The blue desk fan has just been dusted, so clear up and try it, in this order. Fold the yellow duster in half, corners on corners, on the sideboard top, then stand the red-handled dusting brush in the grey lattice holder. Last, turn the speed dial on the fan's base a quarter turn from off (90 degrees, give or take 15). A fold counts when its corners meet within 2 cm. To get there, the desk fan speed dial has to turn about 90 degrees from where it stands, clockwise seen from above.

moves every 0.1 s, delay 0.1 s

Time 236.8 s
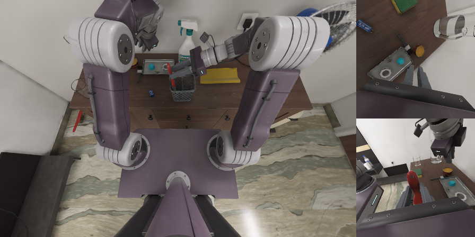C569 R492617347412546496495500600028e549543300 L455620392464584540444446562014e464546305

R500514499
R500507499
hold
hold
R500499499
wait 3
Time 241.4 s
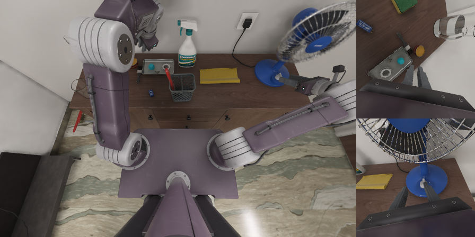C569 R647642363480559578597501523051e607574287 L454619392464584540444446562014e463546305

R510512515
R503506507
R500501501501501499500
hold
hold
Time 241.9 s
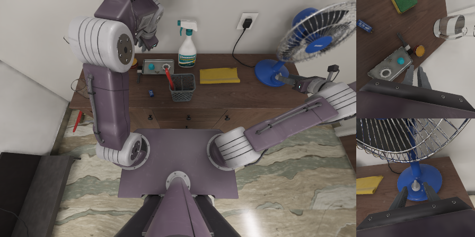C569 R650646366483559579598500521051e608579289 L454619392464584540444446562014e463546305

R498503505500500500497
R497507511
R496509514
R495509514
R495507512
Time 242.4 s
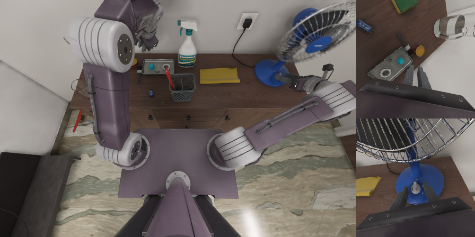C569 R649649371483559579598500521048e608582292 L454620392464584540444446562014e463546305

R496506509
hold
R499500501
hold
R499498499500501500460
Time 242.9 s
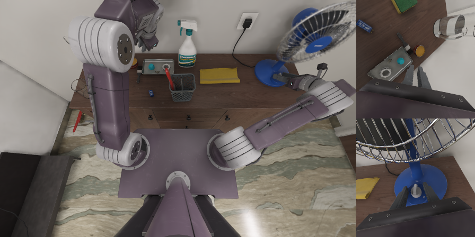C569 R648651375483559579598500521048e608584294 L454619392464584540444446562014e463546305

R499498499500501500460
R499499499500500499460
R499499499500500499490
R500499500500504499490
R501498500500512499490
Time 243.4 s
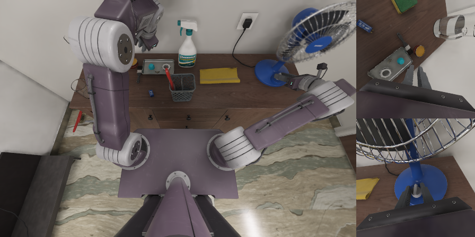C569 R648651375484559579598500520031e608584294 L454619392464584540444446562014e463546305

R501498500500517499500
R501498500500519499500
R501498500500519500500
R501498500500519500500
R501498500500519500500
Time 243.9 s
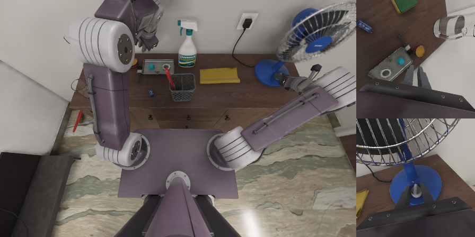C569 R649651375511559580599500487031e602571295 L455619392464584540444446562014e464546305

R501498500500518500500
R501498500500517500500
R500498500500515500500
R500498500500514500500
R500498500500514500500
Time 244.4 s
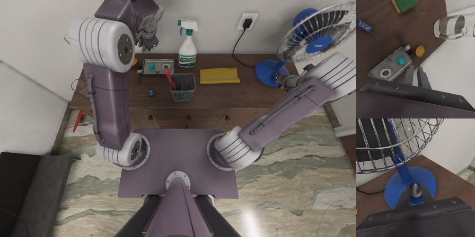C569 R650651374536559573590500456031e594563299 L455619392464584540444446562014e464546305

R499498500500511500515
hold
hold
hold
R500498500500497500500
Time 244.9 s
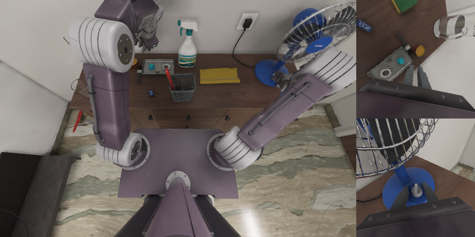C569 R650652374544559567583500445046e590562301 L455620392464584540444446562014e464546305

R499498500500491500500
R499498500500487500500
R498499500501485500500
R497499500501484500500
R497499500500482500500
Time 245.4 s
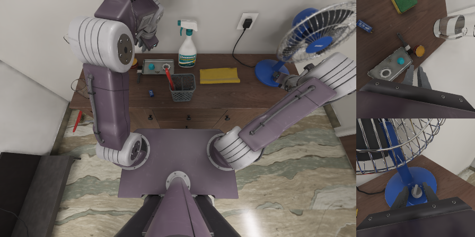C569 R650651375531559575592500462046e594563299 L455619392464584540444446562014e464546305

R497499499500481500500
R497499499500480500500
R497499499500480500500
R497499499500480500500
R497499498500480500500
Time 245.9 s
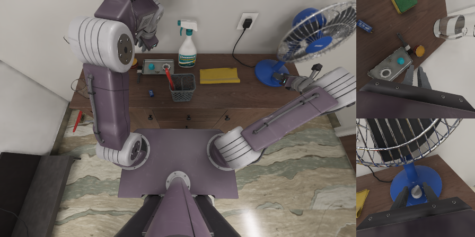C569 R649651375503559581600500496046e602571295 L454619392464584540444446562014e464546305

R497499499500480500500
R497500498500485500500
hold
R499498499501498499500
hold
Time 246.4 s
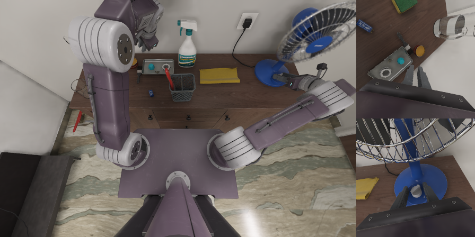C569 R648652375483559579598501520046e608584294 L454619392464584540444446562014e463546305

R499498499500500500460
R499499499500500500460
R499499500500500500460
R499498500500500500462
hold
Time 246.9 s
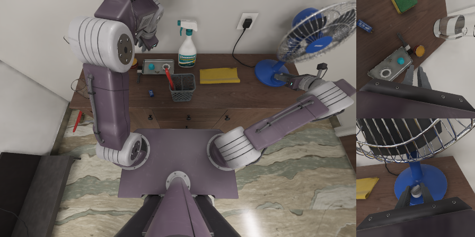C569 R648651375483559579598500521031e608584294 L454619392464584540444446562014e463546305

hold
R499498500500505500500
R500498500501512500500
R501498500501517500500
R501498500500519500500
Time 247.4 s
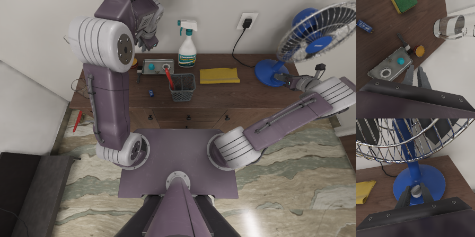C569 R649651375496558581600500505031e605576295 L454619392464584540444446562014e464546305

R501498500499519500500
R500497500500519500500
R500497500500519500500
R500497500500518500500
R500497500500516500500
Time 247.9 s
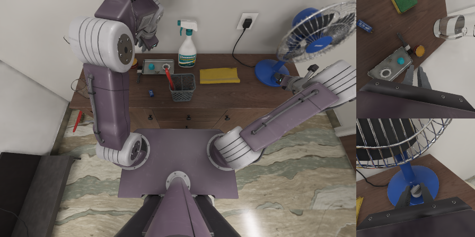C569 R650652374522559578596500473031e598567296 L454619392464584540444446562014e463546305

R500497500500515500500
R499497500500515500500
R499497500501514500500
R499497500501510500500
hold
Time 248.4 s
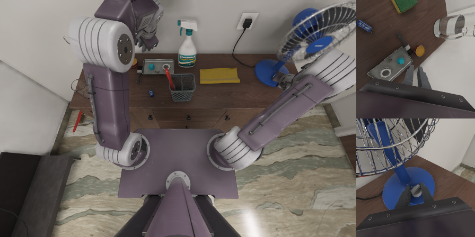C569 R651652374544559568584500446031e590562301 L454620392464584540444446562014e464546305

hold
hold
R498497501500500500521
hold
hold
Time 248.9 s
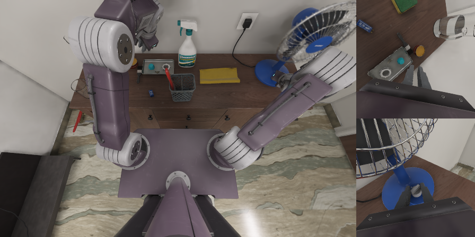C569 R650651374544559567583500445042e590562301 L454619392464584540444446562014e463546305

R499499499
R498497497
R493491491501500500500
R488484484
R484478473
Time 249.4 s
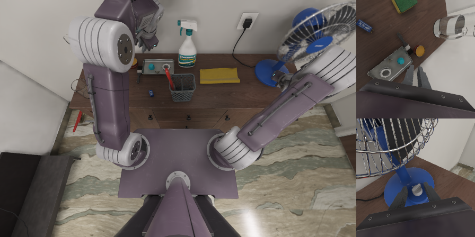C569 R648649372544559568583500445052e589560300 L455620392464584540444446562014e463546305

R482475466500499500503
R482476463
R484480465500500500500
R488485474
R492490484
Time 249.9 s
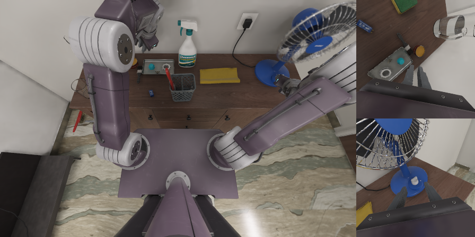C569 R640638355545558568584500445055e581547289 L455619392464584540444446562014e464546305

R496495492
hold
hold
hold
hold
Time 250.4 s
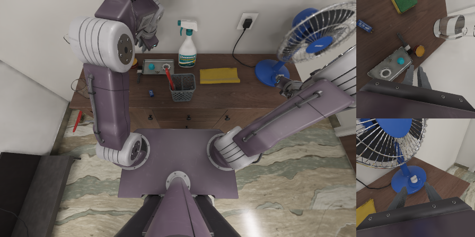C569 R639637353544559568584500445055e579544285 L455620392464584540444446562014e464546305

hold
hold
hold
hold
hold
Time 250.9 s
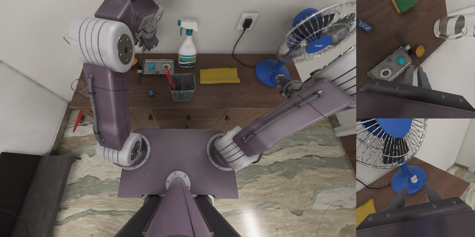C569 R639637353544559568584500445055e579544285 L455619392464584540444446562014e464546305

hold
hold
hold
hold
hold
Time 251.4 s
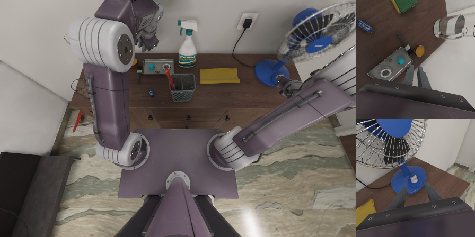C569 R639637353544559568584500445055e579544285 L455619392464584540444446562014e464546305

hold
hold
hold
hold
hold
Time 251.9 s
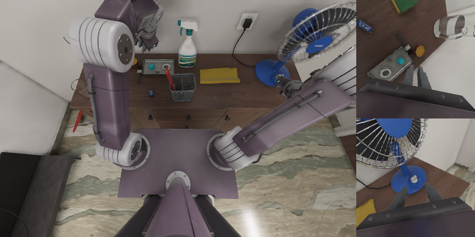C569 R639637353544559568584500445055e579544285 L455619392464584540444446562014e464546305

hold
hold
hold
hold
hold
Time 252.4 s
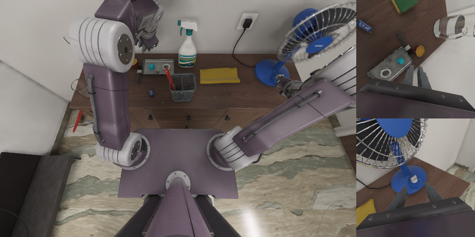C569 R639637353544559568584500445055e579544285 L455619392464584540444446562014e464546305

hold
hold
hold
hold
hold
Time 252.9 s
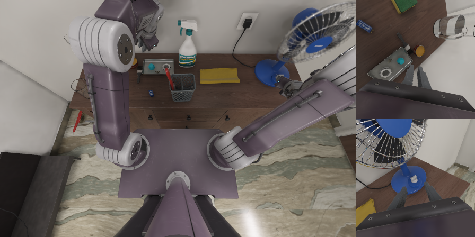C569 R639637353544559568584500445055e579544285 L455619392464584540444446562014e464546305

hold
hold
hold
hold
hold
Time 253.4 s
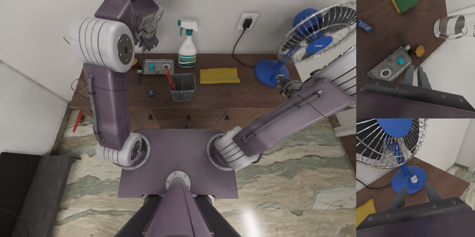C569 R639637353544559568584500445055e579544285 L455619392464584540444446562014e464546305

hold
hold
hold
hold
hold
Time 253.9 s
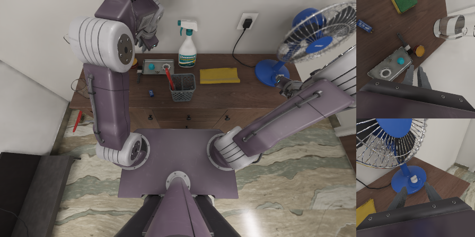C569 R639637353544559568584500445055e579544285 L455619392464584540444446562014e464546305

hold
hold
hold
hold
hold
